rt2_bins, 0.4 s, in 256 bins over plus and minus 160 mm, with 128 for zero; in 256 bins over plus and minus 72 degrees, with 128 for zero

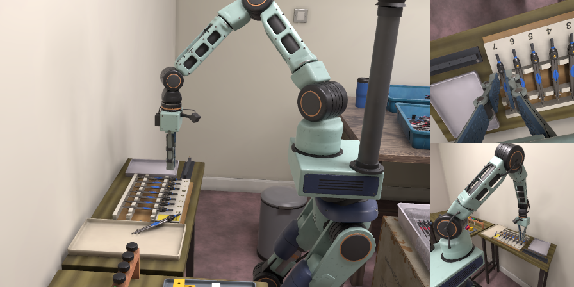R 477 -122 882, 1 0 -100, 2 100 0, 13. Base. Camera 300 1355 1471, 2 -94 -33, -100 -3 4

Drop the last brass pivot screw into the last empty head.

0 113 45 129 128 128 128 231 128 128 128
